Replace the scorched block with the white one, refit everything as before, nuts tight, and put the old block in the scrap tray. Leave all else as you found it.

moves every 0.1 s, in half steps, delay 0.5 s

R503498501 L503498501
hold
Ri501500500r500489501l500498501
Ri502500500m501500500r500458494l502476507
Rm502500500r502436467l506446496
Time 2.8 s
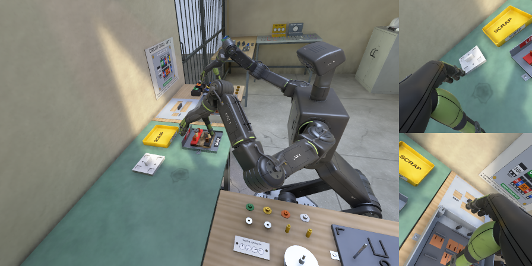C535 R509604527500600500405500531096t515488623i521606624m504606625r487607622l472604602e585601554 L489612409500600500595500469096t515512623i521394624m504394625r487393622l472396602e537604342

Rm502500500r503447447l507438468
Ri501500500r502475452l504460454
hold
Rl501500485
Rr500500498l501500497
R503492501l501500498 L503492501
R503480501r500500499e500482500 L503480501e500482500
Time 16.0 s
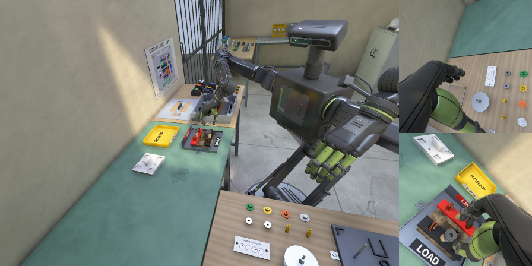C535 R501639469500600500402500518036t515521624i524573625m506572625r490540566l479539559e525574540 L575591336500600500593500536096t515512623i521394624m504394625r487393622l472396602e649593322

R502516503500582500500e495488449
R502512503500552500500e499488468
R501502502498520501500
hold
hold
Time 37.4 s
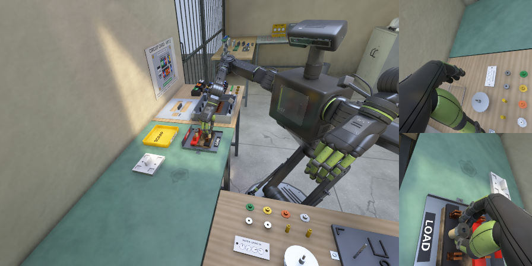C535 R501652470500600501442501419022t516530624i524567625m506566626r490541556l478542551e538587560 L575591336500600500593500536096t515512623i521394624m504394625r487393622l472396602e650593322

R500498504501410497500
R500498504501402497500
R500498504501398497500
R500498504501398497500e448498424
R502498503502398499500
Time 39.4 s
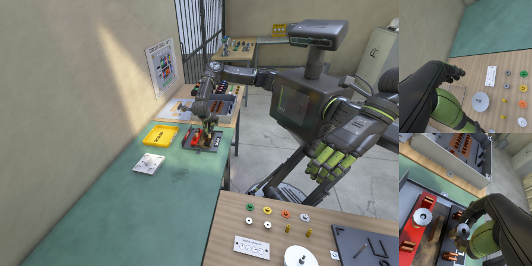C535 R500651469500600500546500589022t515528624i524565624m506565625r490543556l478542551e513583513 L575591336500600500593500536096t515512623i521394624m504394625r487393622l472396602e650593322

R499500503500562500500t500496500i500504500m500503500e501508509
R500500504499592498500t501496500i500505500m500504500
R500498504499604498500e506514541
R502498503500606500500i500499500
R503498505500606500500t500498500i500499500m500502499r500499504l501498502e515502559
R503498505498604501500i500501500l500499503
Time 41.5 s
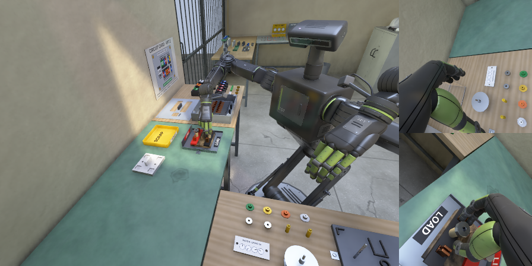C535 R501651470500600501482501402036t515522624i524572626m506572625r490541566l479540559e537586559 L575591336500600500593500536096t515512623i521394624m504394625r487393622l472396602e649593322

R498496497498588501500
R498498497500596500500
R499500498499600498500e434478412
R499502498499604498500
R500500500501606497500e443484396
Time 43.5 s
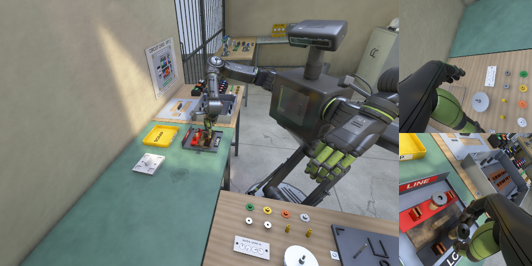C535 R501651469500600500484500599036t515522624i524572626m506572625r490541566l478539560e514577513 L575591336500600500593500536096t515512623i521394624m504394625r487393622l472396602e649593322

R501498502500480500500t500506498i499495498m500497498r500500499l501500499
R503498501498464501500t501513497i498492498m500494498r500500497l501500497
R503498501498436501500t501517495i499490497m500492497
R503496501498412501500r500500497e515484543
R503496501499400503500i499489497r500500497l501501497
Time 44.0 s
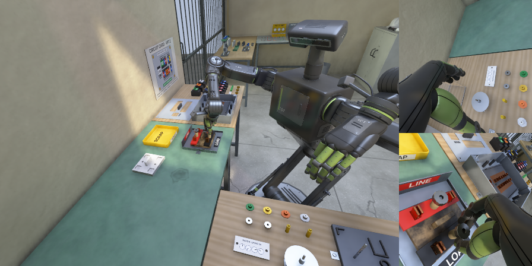C535 R501651470500600500480500598025t515526624i525565626m507566626r490541566l478539560e515577513 L575591336500600500593500536096t515512623i521394624m504394625r487393622l472396602e649593322

R503496501499398503500m499492497
R503494501500398500500r500500497
R504494502500398500500r500501497l500500498e543530605
R504494502499398503500
R504494502499400503500
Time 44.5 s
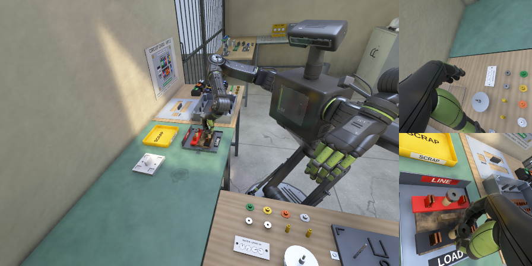C535 R501652469501600500437501578023t516528624i524565625m507566625r490540563l479539557e516575520 L575591336500600500593500536096t515512623i521394624m504394625r487393622l472396602e650593322

R503494505498408501500t501514496r500501498l500501498
R503494505498414501500e553522563
R502494503500422500500
R502496503500430500500r500501498l500501499
R502496503499434498500
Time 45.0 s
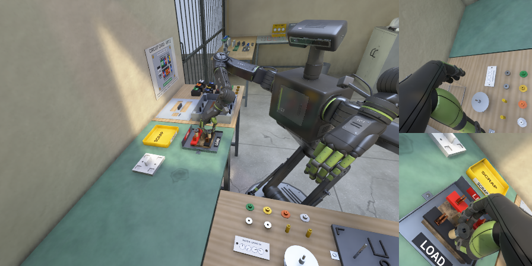C535 R501652469501600501400501492022t515529624i525565626m506566625r490541559l479540553e526580545 L575592336500600500593500536096t515512623i521394624m504394625r487393622l472396602e650593322

R500496504499434498500e504518507
R500496504500434500500e498530504
R501496506500434500500e489538497
R500496507499430498500e480536487
R500498507501418497500
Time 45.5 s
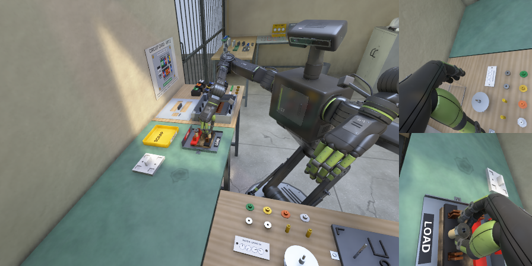C535 R501652470500600501436501423022t515529624i525566626m505566625r490542557l478541551e538585559 L575591336500600500593500536096t515512623i521394624m504394625r487393622l472396602e650593322

R501498506501408497500i497487496
R500498504501404497500
R500498504501400497500
R500498504501398497500
R500498504502396499500e449502417
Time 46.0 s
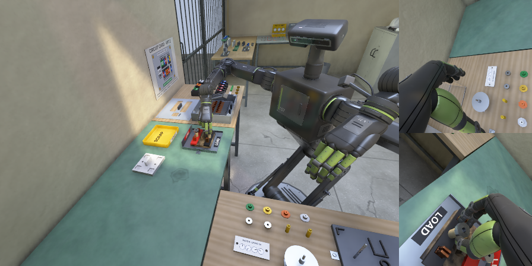C535 R501652470499600501496501400022t515530624i525566626m505566625r490543556l478541551e536592559 L575591336500600500593500536096t515512623i521394624m504394625r487393622l472396602e650593322

R500498504502398499500e456490414 Le503498501
R500498504502398499500
R499498503502398499500e472492424
R501498502502398499500e479486431
R501498502503398501500e486468436
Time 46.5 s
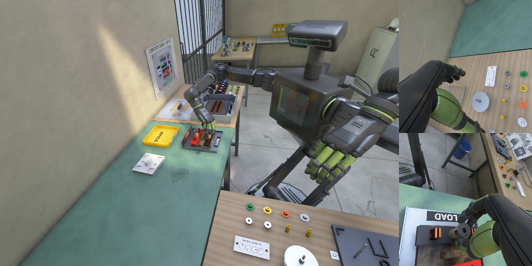C535 R501651470499600499577501437022t515530623i524566626m505567625r490543556l478541551e522595543 L575591336500600500593500536096t515512623i521394624m504394625r487393622l472396602e649593322

R500498500501398502500e491462444
R500498500500398500500t503515496i498490497m501493498e497462457
R500498500500410500500
R500498500500450500500
R501498502500486500500
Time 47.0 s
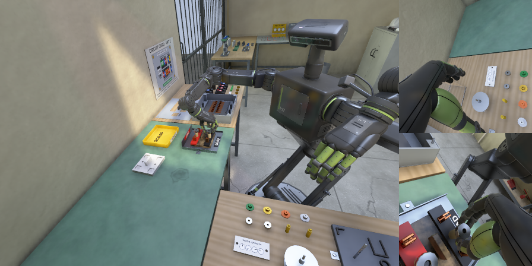C535 R500651469500600499596500528022t514528624i524564625m505566625r490543556l478541551e514592522 L575591336500600500593500536096t515512623i521394624m504394625r487393622l472396602e650592322

hold
hold
R501498502500506500500t502510497i499493498m500495498
R501498502500518500500t500502500i500498500m500499500
R499498503498554501500t500498500i500502500m500501500e501502509
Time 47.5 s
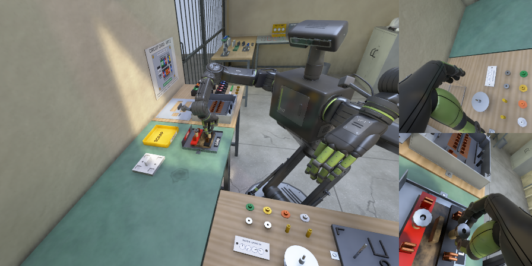C535 R500651469500600500547500588022t515528624i524564625m506566625r490543556l478541551e513585513 L575591336500600500593500536096t515512623i521394624m504394625r487393622l472396602e649593322

R500500504498588501500t500496500i500504500m500504500
R500500504499604498500t501495500i499505500m500504500e505512535
R502500503499606498500
R503496505498604501500t500499500i500502500m500502500e514504557
R503496505498604501500t500499500i500502500r500500503l500499504
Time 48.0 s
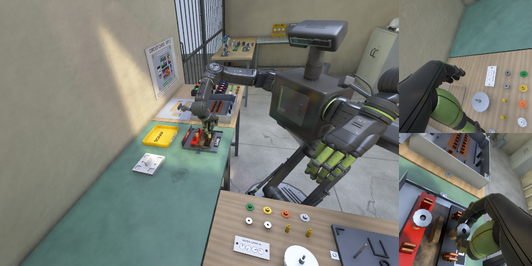C535 R500651469500600501550499587023t514528624i524565626m506566625r490543556l478541551e512585513 L575591336500600500593500536096t515512623i521394624m504394625r487393622l472396602e649593322

R503496505497604499500r500499503l500499503
R503498505499604498500r500498507l501498506e536500581
R502498503500606500500r500499504l500499503
R502498503498604501500l500500503
R502498503498604501500r500500502l500500503e553502578
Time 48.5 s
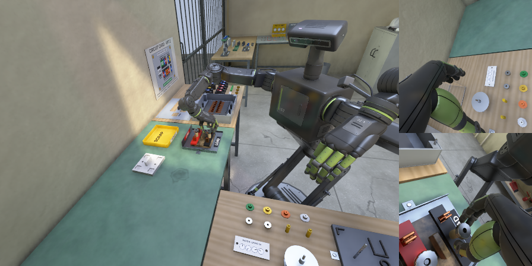C535 R500651470499600500599501512033t515523624i524570626m506571625r490543556l478541551e514587523 L575592336500600500593500536096t515512623i521394624m504394625r487393622l472396602e650593322

R504496502498602501500l501500502
R503496501497592499500r500500502e551492556
R503500501497582499500r500500502l501500501
R504498500500576500500
R504496500500572500500
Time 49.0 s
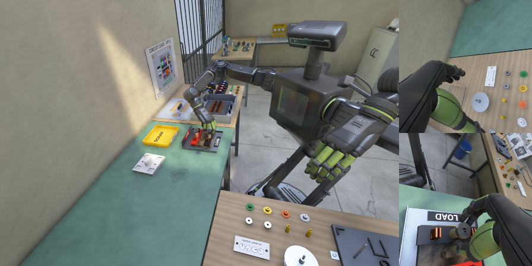C535 R501651470500600501563501423034t514522624i524571626m506571625r490541562l478539556e525589546 L575591336500600500593500536096t515512623i521394624m504394625r487393622l472396602e649593322

R502496499499568498500r500499501e514508515
R502498499499568498500e504518507
R502500499500572500500e494524499
R500498500500576500500
R497498499498580501500
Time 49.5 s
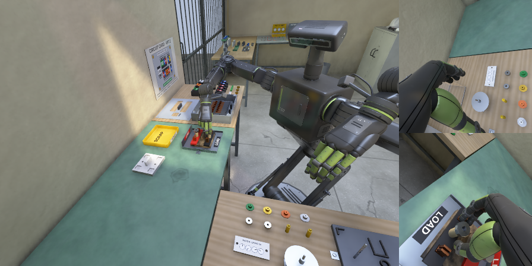C535 R501651470500600501483501401035t514522624i524572626m506572625r490541565l479539559e537587559 L575591336500600500593500536096t515512623i521394624m504394625r487393622l472396602e649593322

R499498498498588501500
R501498497500594500500
R498498497499600498500
R499500498499604498500e434480397
R499502498501606497500
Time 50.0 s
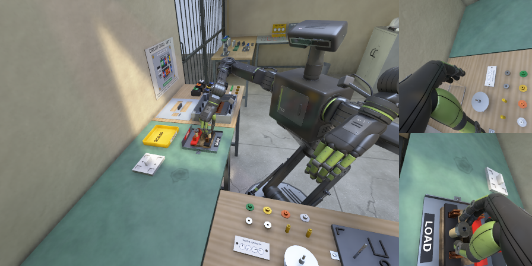C535 R502651470501600501425501433035t514522624i524572626m506572625r491540566l479539559e537591560 L575591336500600500593500536096t515512623i521394624m504394625r487393622l472396602e649593322

R500502500501606497500e455482396
R501502502502606496500e470462401
R501498502502606499500e482450410
R501498502502606499500e492450423
R499498503501592497500e498462440
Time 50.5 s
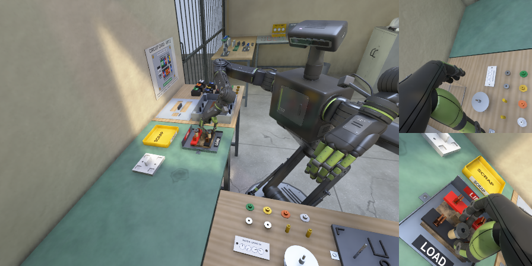C535 R501651469500600499402500517035t514522624i524572626m506572625r491540566l479539559e522587541 L575591336500600500593500536096t515512623i521394624m504394625r487393622l472396602e649593322

R499498503499552498500
R500498504500516500500
hold
hold
R500500500500498500500t501504501i500493500m500495500
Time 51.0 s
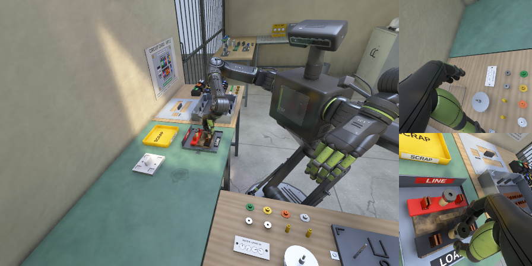C535 R501651469500600500462500592035t514522624i524572626m506572625r491540566l479539559e515578516 L575591336500600500593500536096t515512623i521394624m504394625r487393622l472396602e650593322

R500500500500496500500
R501498502500496500500i500493500m500495500
R502498503498496501500t500505500i500498500m500495500
R502498503498494501500t500506500m500500499
R501498502500490500500t500504499i499495499m500498499
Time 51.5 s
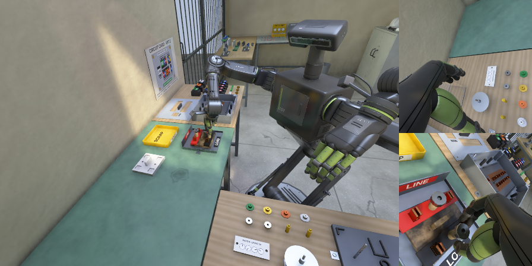C535 R501651470500600500484500599035t514522624i524572626m506572625r491540566l479539559e515575513 L575591336500600500593500536096t515512623i521394624m504394625r487393622l472396602e650593322

R503498501500480500500t500510497i499492498m500496498r500500498l500500499
R503498501500464500500t501516495i498488497m500492498r500500497l500500497
R501498502500436500500t501517495i498487496m500491497e509486523
R503496501498412501500r500500497
R504496502498400501500r500500497l501501498
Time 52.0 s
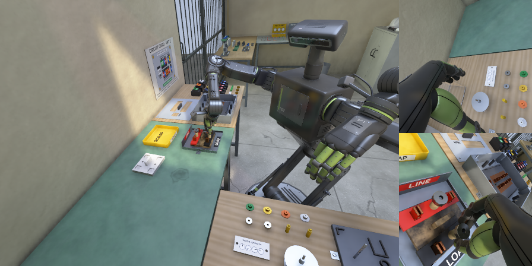C535 R501651469500600500480500598025t515526625i524566626m506566626r491540566l479539559e515575513 L575591336500600500593500536096t515512623i521394624m504394625r487393622l472396602e650593322

R504496502498398501500t500516495l501501498e527494575
R506496501500398500500r499500497l500501498e532518593
R506494501501398502500
R504494502499398503500r500501497l500500498e551556617
R502494503498400501500
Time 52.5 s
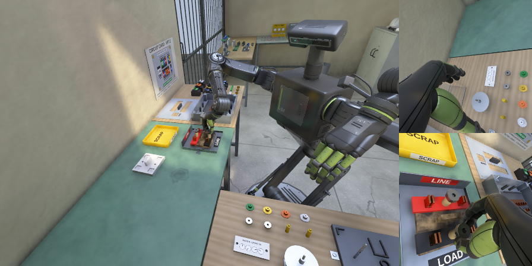C535 R501651469500600500437500578022t516528624i524565626m506566625r491540563l479539557e517573519 L575592336500600500593500536096t515512623i521394624m504394625r487393622l472396602e650593322

R503494505498406501500r500501498l500501498
R503494505498414501500
R502496503500422500500
R502496503500430500500t500514496r500501499l500501499e525504525
R502494503498434501500
